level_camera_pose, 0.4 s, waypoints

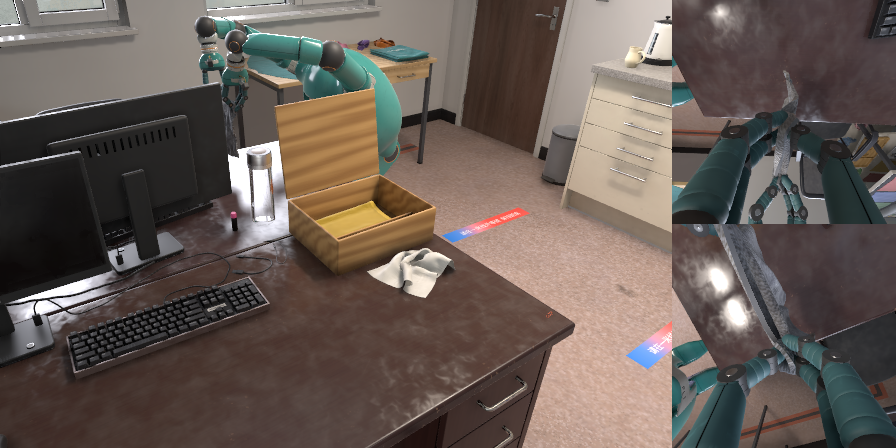R -431 548 1858, 11 98 -16, -97 7 -22, 0, tips 0 -4 146, 12 6 148, -12 4 148. L -350 550 1734, -17 96 24, -83 -1 -55, 0, tips 0 5 146, 12 -4 148, -12 -4 148. Base. Camera 810, 0 51 86, 100 -1 0
R392637715511598484403507478000t500500500i500500500m500500500 L412637684483596524417499445000t500500500i500500500m500500500 B500500500

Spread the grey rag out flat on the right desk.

R393637716510598484401512507000t500516492i500486493m500484492 L414637684483596524417499444001t500482490i500515492m500515493
